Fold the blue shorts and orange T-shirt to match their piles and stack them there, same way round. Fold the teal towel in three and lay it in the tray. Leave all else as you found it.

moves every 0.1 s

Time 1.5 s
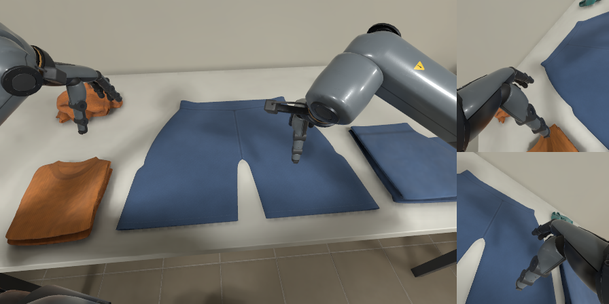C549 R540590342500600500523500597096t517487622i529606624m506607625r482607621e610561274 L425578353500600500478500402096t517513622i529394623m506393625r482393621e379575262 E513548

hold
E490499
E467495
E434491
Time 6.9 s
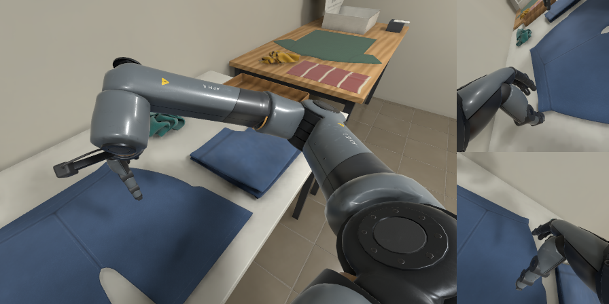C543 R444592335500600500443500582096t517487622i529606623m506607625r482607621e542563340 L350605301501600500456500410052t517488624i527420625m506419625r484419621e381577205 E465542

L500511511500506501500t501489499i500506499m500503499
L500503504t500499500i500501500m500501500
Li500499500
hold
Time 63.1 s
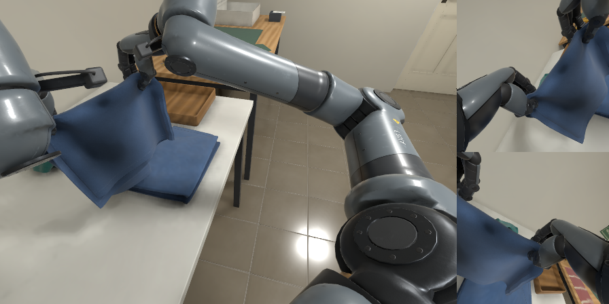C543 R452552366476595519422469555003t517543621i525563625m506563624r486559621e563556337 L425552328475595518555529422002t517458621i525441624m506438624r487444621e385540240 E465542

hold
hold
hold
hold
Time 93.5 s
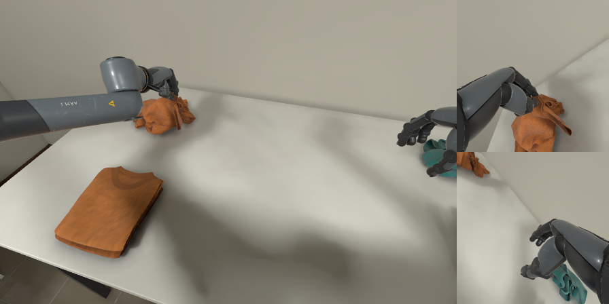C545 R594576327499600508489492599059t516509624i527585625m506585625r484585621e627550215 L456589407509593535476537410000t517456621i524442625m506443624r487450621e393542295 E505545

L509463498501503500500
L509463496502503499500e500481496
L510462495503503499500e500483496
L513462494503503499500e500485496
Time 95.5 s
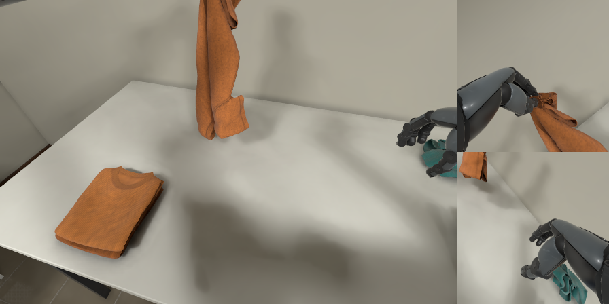C545 R594576327499600508489492599059t516509624i527585625m506585625r484585621e627550215 L494509386530579553461561430000t517456621i524442625m506443624r487450621e400515292 E505545

L517467488504503498500
L518468487504504498500
L517470487503504498500e510488500
L517471488503503498500
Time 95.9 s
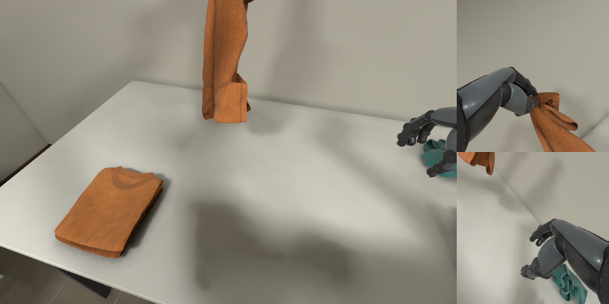C545 R594576327499600508489492599059t516509624i527585625m506585625r484585621e627550215 L503493380535575555460566436000t517456621i524442625m506443624r487450621e405511292 E505545

L516471488503503498500
L516472488503503498500
L515474488503503498500
L514475489503503498500
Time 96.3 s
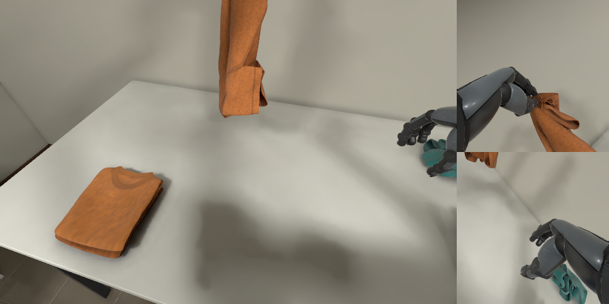C545 R594576327499600508489492599059t516509624i527585625m506585625r484585621e627550215 L510481375540572557459569441000t517456621i524442625m506443624r487450621e409507293 E505545

L513477490502503499500
L508486493
L503495497
hold
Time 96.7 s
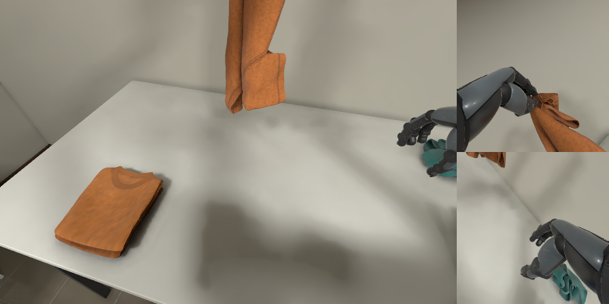C545 R594576327499600508489492599059t516509624i527585625m506585625r484585621e626550215 L513476372541571557458570443000t517456621i524442625m506443624r487450621e412505294 E505545

hold
hold
hold
E500499
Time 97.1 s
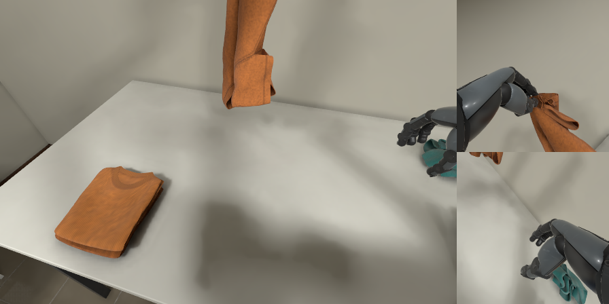C545 R594576327499600508489492599059t516509624i527585625m506585625r484585621e627550215 L513476372541571557458570443000t517456621i524442625m506443624r487450621e412505294 E505545

E496486
E489459
E482429
E477409
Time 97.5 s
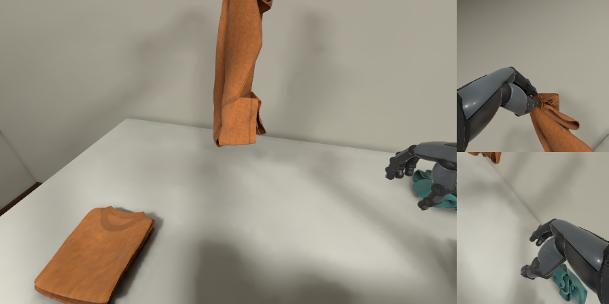C534 R589580329499600508484492598059t516509624i527585625m506585625r484585621e627554219 L506480371539571559461570441000t517456621i524442625m506443624r487450621e409509287 E502534

E477409
E483431
hold
hold
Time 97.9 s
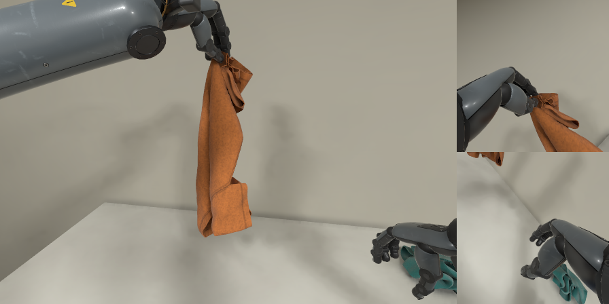C519 R582586333498600508478492597059t516509624i527585625m506585625r484585621e627561226 L496487369535571561465570438000t517456621i524442625m506443624r487450621e405515279 E498518

hold
hold
hold
hold
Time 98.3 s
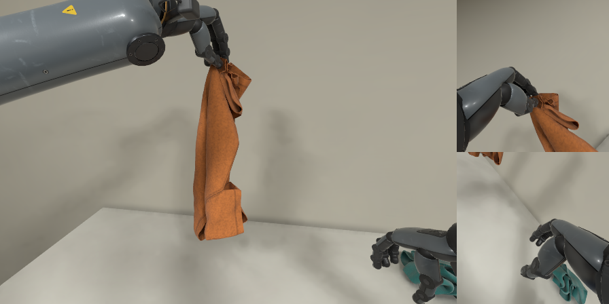C518 R581587334498600508477492597059t516509624i527585625m506585625r484585621e627561227 L496487369534571561465570438000t517456621i524442625m506443624r487450621e405516279 E498517

hold
hold
hold
hold
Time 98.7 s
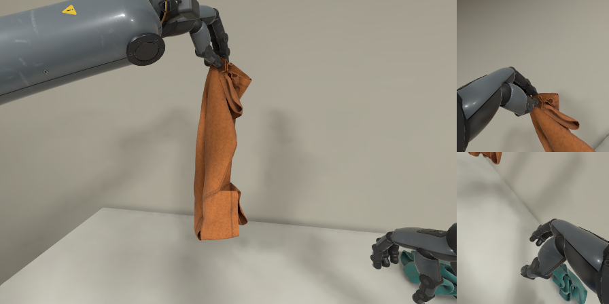C518 R581587334498600508477492597059t516509624i527585625m506585625r484585621e627561227 L496487369534571561465570438000t517456621i524442625m506443624r487450621e405516279 E498517

hold
hold
hold
hold
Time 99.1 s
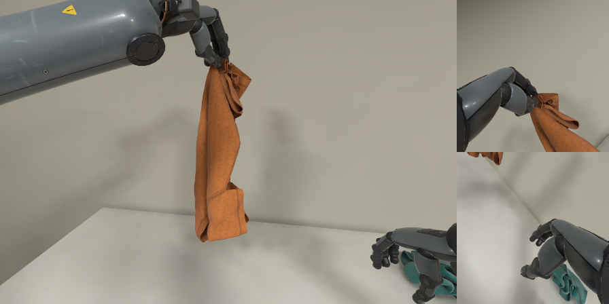C518 R581587334498600508477492597059t516509624i527585625m506585625r484585621e627561227 L496487369534571561465570438000t517456621i524442625m506443624r487450621e405516279 E498517

hold
hold
hold
hold
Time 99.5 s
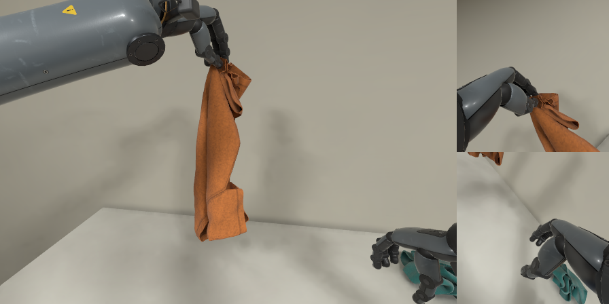C518 R581587334498600508477492597059t516509624i527585625m506585625r484585621e627561227 L496487369534571561465570438000t517456621i524442625m506443624r487450621e405516279 E498517

hold
hold
hold
hold
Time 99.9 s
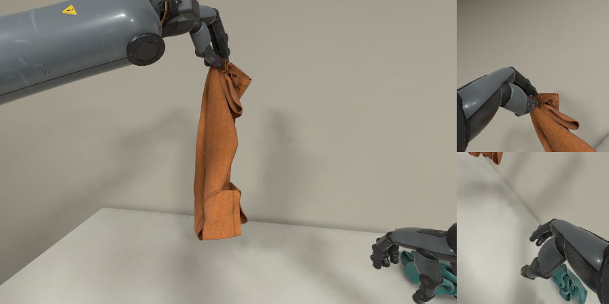C518 R581587334498600508477492597059t516509624i527585625m506585625r484585621e627561227 L496487369534571561465570438000t517456621i524442625m506443624r487450621e405516279 E498517

hold
hold
hold
hold
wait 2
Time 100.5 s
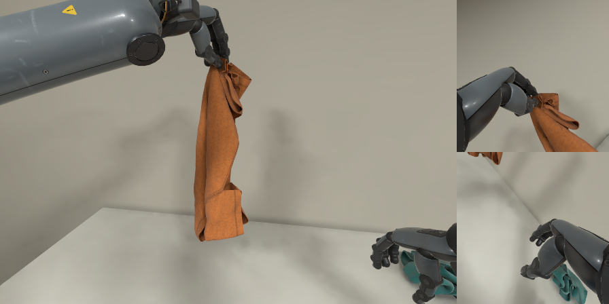C518 R581587334498600508477492597059t516509624i527585625m506585625r484585621e627561227 L496487369534571561465570438000t517456621i524442625m506443624r487450621e405516279 E498517

hold
hold
hold
hold
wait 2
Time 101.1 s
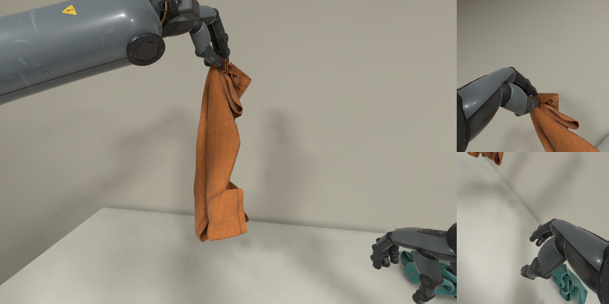C518 R581587334498600508477492597059t516509624i527585625m506585625r484585621e627561227 L496487369534571561465570438000t517456621i524442625m506443624r487450621e405516279 E498517

R498493504503501504500
R497486508505501508500
R496482509506502510500
R495482509507502510500
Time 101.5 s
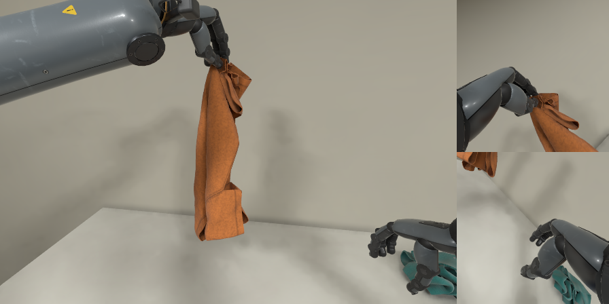C518 R580582337489598514480484597059t516509624i527585625m506585625r484585621e627563227 L496487369534571561465570438000t517456621i524442625m506443624r487450621e405516279 E498517

R494482509507502511500
R494482509507502511500
R493482508508502511500
R492481508508502512500
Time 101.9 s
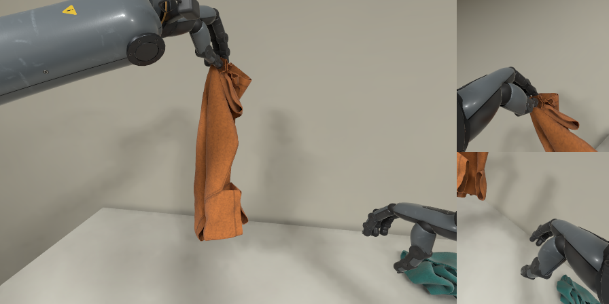C518 R576574341473593525487470595059t516509624i527585625m506585625r484585621e627567227 L496487369534571561465570438000t517456621i524442625m506443624r487450621e405516279 E498517

R491481507508502513500
R491481507508502513500e499505500
R490481507508502512500
R489481506509503513500
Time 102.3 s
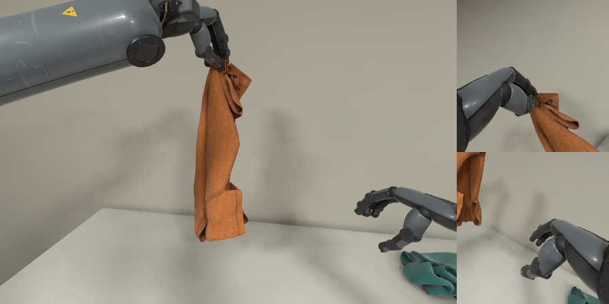C518 R572565345457583537497458591059t516509624i527585625m506585625r484585621e627570227 L496487369534571561465570438000t517456621i524442625m506443624r487450621e405516279 E498517

R488481506509503513500
R488481506509503513500
R487481505509503514500
R486481503509502514500
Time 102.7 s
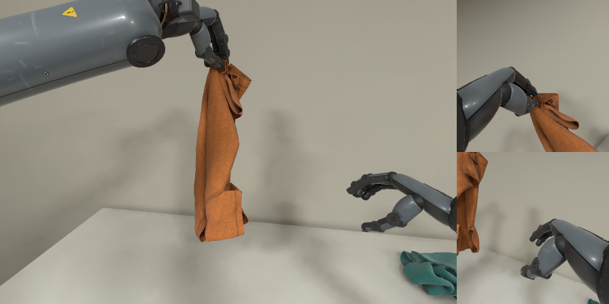C518 R566556348444566550511446584059t516509624i527585625m506585625r484585621e627575229 L496488369534571561465570438000t517456621i524442625m506443624r487450621e405516279 E498517

R486482503509502514500
R485483503509502514500t501501500i500499500m500499500r500499500
R484483502509502514500
R484483501509503514500t500502500i500498500m500498500r500498500
